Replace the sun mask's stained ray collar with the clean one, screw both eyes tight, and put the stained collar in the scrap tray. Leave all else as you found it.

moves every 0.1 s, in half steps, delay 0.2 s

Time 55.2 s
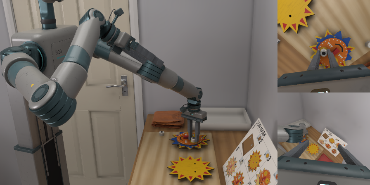C518 R509562532574563525541488410128e435565448 L563696626500600500420500559031e507582582

L498498505500362500500
L498498505501364502500e507490508
L498498505501364502500
L498498505501364502500
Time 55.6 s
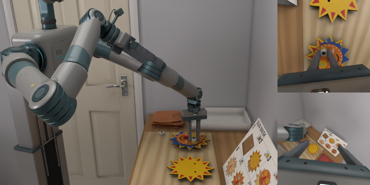C518 R509562532574563525541488410128e436565448 L563696626500600500402500480031e508580582

L500498504500364500500e507494508
L500500504500364500500
L499498503500364500500
L497498503500362500500e507496506
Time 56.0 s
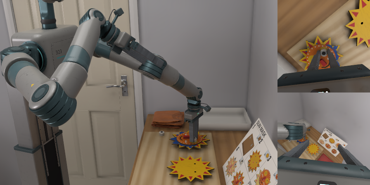C518 R509562532574563525541488410128e436565448 L563696626500600500449500414031e509578583

L497498503500362500500
L497498503500370500500
L497498503500410500500
L497498503500454500500
